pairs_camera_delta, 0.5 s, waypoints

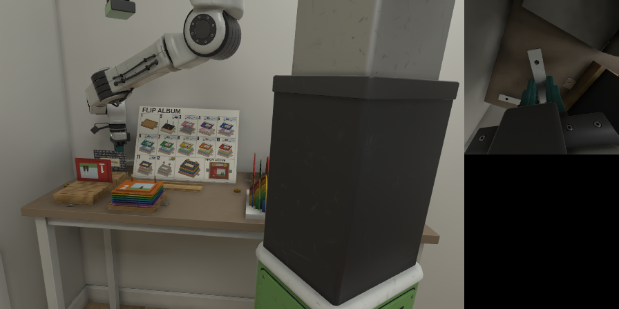R -485 20 1224, -4 97 25, 55 23 -80, 17. Base. Camera 372, 4 -97 -25

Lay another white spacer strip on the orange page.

position x=+25 y=-68 z=-85 rotation rx=-1.0 ry=+22.4 rz=+5.6 grip=-7 | base forward=+0 left=+0 turn_left=+0.0
